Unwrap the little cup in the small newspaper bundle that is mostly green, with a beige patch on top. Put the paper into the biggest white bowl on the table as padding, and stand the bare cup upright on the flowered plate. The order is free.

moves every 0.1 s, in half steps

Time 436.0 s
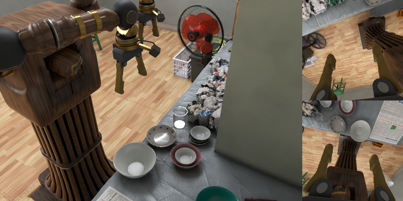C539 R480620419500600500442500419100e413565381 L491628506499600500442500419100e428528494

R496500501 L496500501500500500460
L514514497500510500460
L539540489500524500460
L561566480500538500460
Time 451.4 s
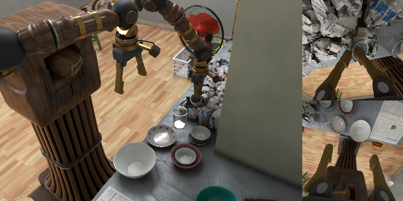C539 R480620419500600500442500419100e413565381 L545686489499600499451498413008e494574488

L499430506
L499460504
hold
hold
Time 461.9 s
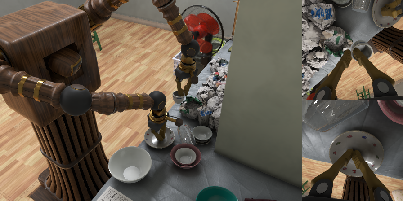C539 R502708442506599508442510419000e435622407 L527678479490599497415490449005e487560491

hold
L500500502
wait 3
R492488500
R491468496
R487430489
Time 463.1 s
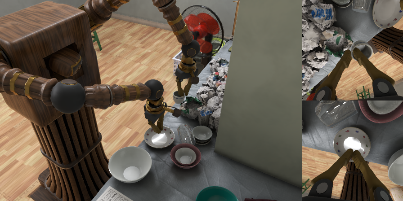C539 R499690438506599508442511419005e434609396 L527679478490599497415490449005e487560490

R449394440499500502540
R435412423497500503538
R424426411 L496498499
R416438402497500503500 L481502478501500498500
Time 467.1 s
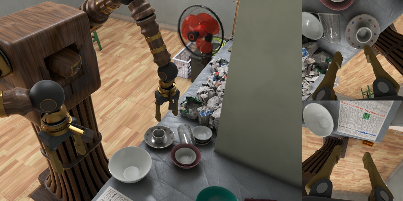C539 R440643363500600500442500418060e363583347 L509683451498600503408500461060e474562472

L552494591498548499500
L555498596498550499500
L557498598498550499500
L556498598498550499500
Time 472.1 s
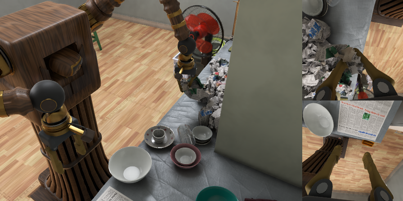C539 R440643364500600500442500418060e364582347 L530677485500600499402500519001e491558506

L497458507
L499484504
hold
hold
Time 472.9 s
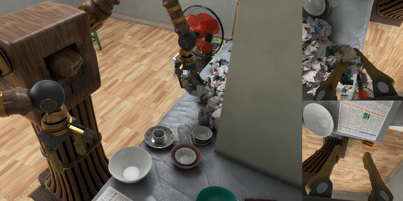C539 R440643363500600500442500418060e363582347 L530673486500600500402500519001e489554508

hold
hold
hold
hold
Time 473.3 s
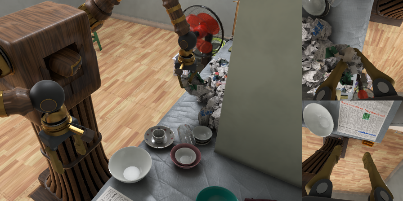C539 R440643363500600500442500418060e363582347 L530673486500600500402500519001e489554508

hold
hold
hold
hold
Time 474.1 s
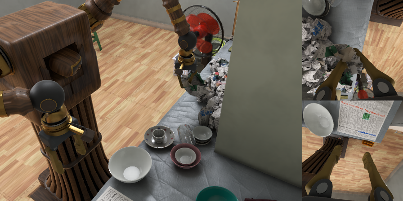C539 R440643363500600500442500418060e363582347 L530673486500600500402500519001e489554508

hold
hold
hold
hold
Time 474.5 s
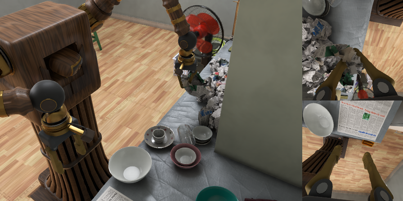C539 R440643363500600500442500418060e363582347 L530673486500600500402500519001e489554508

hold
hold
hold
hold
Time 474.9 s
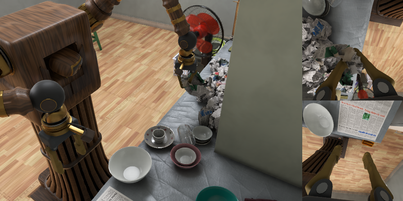C539 R440643363500600500442500418060e363582347 L530673486500600500402500519001e489554508

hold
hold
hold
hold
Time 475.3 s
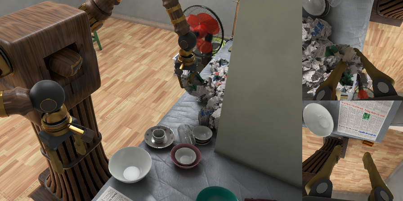C539 R440643363500600500442500418060e363582347 L530673486500600500402500519001e489554508

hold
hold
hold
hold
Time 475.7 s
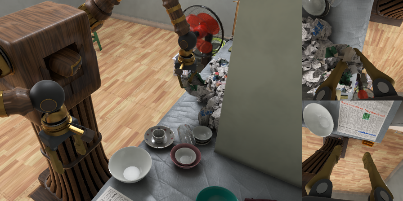C539 R440643363500600500442500418060e363582347 L530673486500600500402500519001e489554508

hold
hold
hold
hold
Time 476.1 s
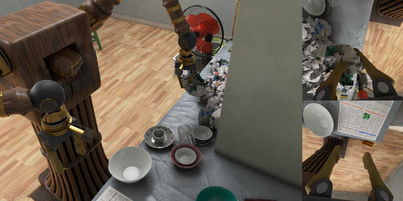C539 R440643363500600500442500418060e363582347 L530673486500600500402500519001e489554508

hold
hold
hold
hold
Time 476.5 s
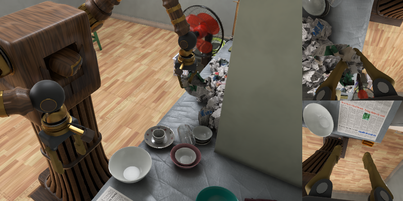C539 R440643363500600500442500418060e363582347 L530673486500600500402500519001e489554508

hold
Le520526508
Le527530527
Le533534546
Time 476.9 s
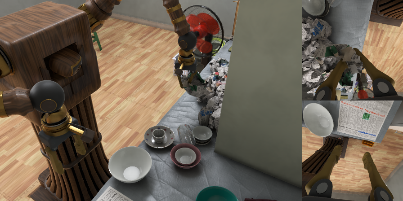C539 R440643363500600500442500418060e363583347 L530674486499600500402500519001e490555510

Le535538554
Le536544559
Le537550561
Le537556563
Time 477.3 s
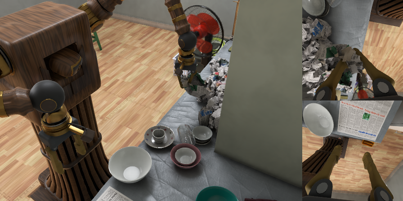C539 R440643363500600500442500418060e363583347 L530673486499600500402499519001e493558521

Le538564565
Le538572565
Le535578564
L497498505e532584560
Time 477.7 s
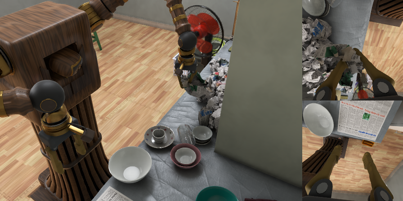C539 R440643363500600500442500418060e363582347 L530674486499600500402499519001e497565534

L497498505e529588555
Le527592547
L493498496e525582527
L472498467
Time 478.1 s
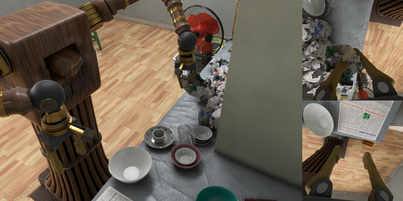C539 R440643364500600500442500418060e363583347 L529673485500600500402500519001e500577546

L448500434
L427500406
L416502394e522490380
L414502393e516494375
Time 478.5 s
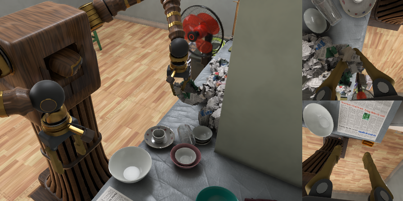C539 R440643363500600500442500418060e363583347 L519674471500600500402500519001e502577537

L414502393e512500374
L414502393e505504372
R496498501 L413502391e501508370
L414502393e495512370
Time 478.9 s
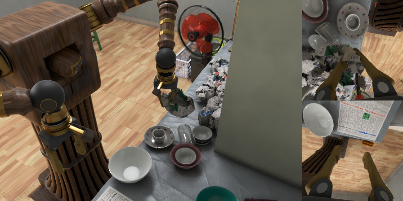C539 R440643363500600500442500418060e363583347 L506674454500600500402500519001e502574519

L416502392e489518371
L416502392e483524375
L416502392e476526376
L416500392e470530380
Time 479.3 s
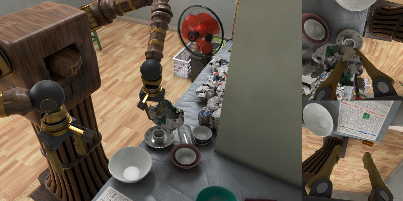C539 R440643363500600500442500418060e363583347 L493675436500600500402500519001e499574501

L414500393e464532381
L413500391e461540386
L413502391e456544389
L416502392e453550394
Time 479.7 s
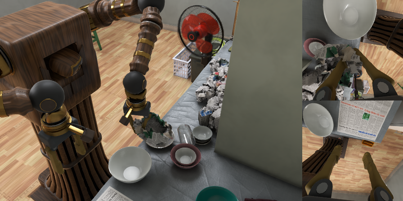C539 R440643363500600500442500418060e363583347 L480675419500600500402500519001e492576483

L416504394e448554399
L423512405e450560409
L434526419e452566419
L452542441e470578439
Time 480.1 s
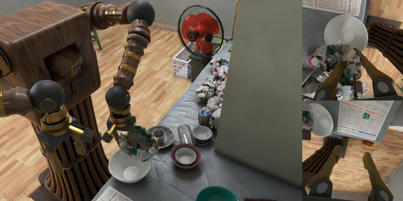C539 R440643363500600500442500418060e363583347 L469678403500600501402499519001e484582469

L469558464e481582455
L484574485e493588469
L493582496
L496588501
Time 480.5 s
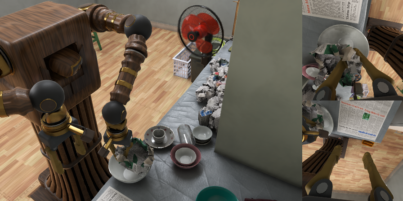C539 R440643363500600500442500418060e363583347 L466690400499600500402499519001e481591463

L497584503
L497572503
L497554503
L499532502
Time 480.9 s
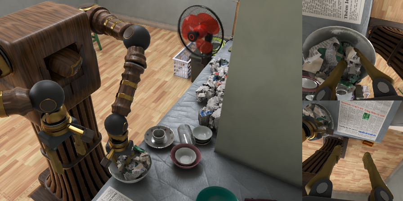C539 R440643363500600500442500418060e363583347 L466701400499600500402499519001e479599461

hold
hold
hold
hold
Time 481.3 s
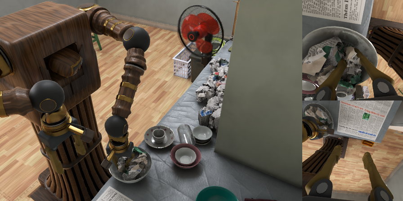C539 R440643363500600500442500418060e363583347 L466702400500600500402500519001e479601460

hold
L497498503
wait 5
L497498503500500498525
hold
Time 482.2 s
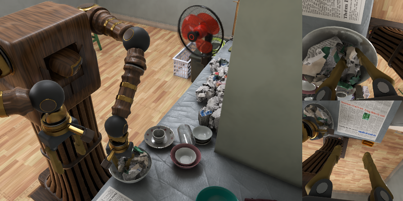C539 R440643363500600500442500418060e363583347 L466702400500600500402500519013e479601460

hold
hold
L499488502
L499466502
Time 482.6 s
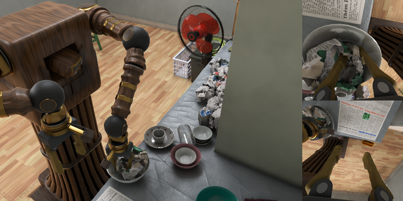C539 R440643363500600500442500418060e363583347 L466702400500600500402500519026e479600460

L499442502e513492511
L499426502e513480513
L499420504500500500524
L506414509
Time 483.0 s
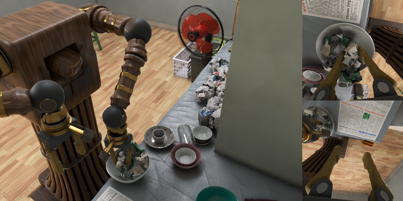C539 R440643363500600500442500418060e363583347 L467691400500600500402500519032e481594462

L512408516
L522398526
L526406531
L520432524
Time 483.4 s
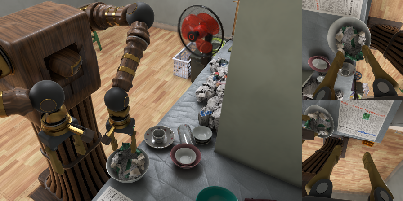C539 R440643363500600500442500418060e363583347 L470676403500600499402500519050e483583468

Le515508513
hold
hold
hold
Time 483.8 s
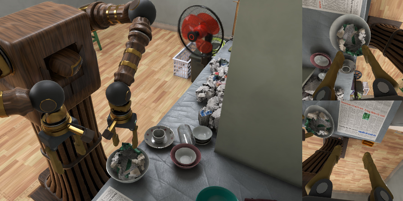C539 R440643363500600500442500418060e363583347 L471674404500600500402500519050e485581470

L525502527500496500516
L555506551500490500500
L581508574500486500500
L591510582500484500500e555516567
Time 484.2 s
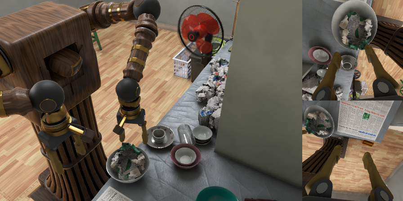C539 R440643363500600500442500418060e363583347 L480675412500600500401500515066e489580476

L591508584500484500500e553520570
L591508584500484500500e551524570
L593510583500484500500e545524570
L591510584500482500500e540526567
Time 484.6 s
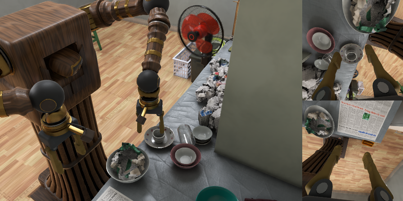C539 R440643363500600500442500418060e363583347 L494676424499600499400499506066e496579489

L591510584502482500500e535528564
L591508584502482500500e533532562
L591508584501484498500
L591510582500484498500
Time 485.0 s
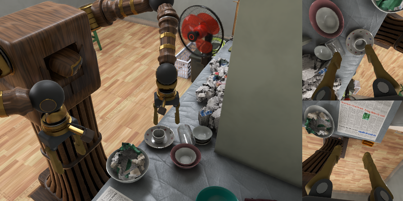C539 R440643363500600500442500418060e363583347 L509678437500600500400500496066e502581501

L586514579500484498500
L580518570500484500500
L566528556
L553538541
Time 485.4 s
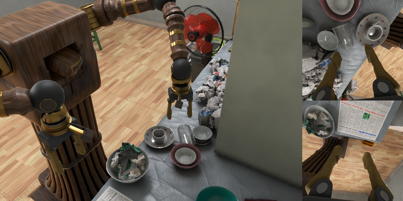C539 R440643363500600500442500418060e363583347 L522681447499600499401499489066e504583511

L537548526e512560489
L526552516501498498500e509562477
L514540509
hold
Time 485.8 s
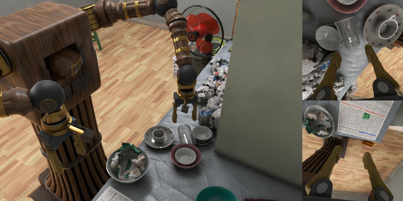C539 R440643363500600500442500418060e363583347 L527689450499600500401499488066e506589511

L500506502
hold
hold
L493514516500500500497
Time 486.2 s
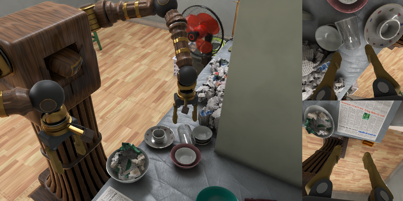C539 R440643363500600500442500418060e363583347 L527690450500600500401500488066e506589511

L490530529
L488544538
L490548535
L491550525
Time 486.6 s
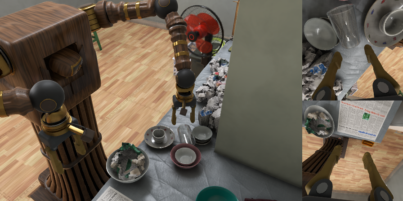C539 R440643363500600500442500418060e363583347 L526696454499600500401499488063e506591512

L495550513
L497546505
L497536497e500552475
L498522492
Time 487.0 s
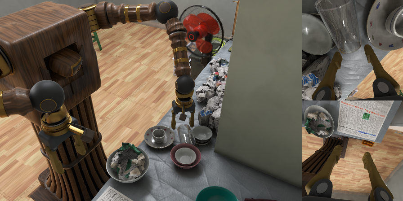C539 R440643363500600500442500418060e363583347 L526704455499600500401499488063e507596511

L499510488
L499504486
L500500482
L498498482
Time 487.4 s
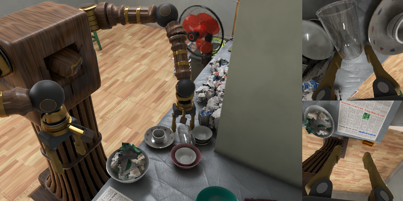C539 R440643363500600500442500418060e363583347 L526705452499600500401499488063e507598509

L498496484
L497496488
hold
L498498500
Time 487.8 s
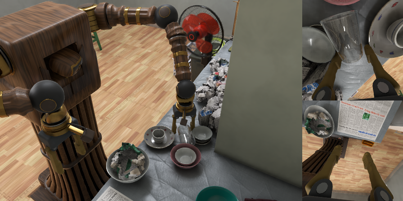C539 R440643363500600500442500418060e363583347 L526705450499600500401499488063e506599507

hold
L499498502500500498484
hold
hold
hold
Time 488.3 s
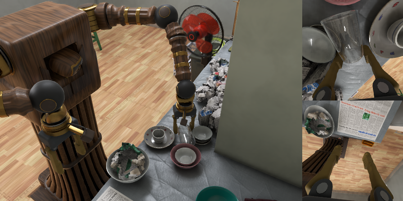C539 R440643363500600500442500418060e363583347 L526705450500600500401500488052e506599507

hold
L497496503500500500494
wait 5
L499496504
hold
hold
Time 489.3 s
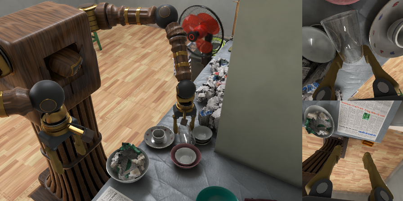C539 R440643363500600500442500418060e363583347 L526705450500600500401500488052e506599507

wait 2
L494494512
L491490523
L489488540
L489490552
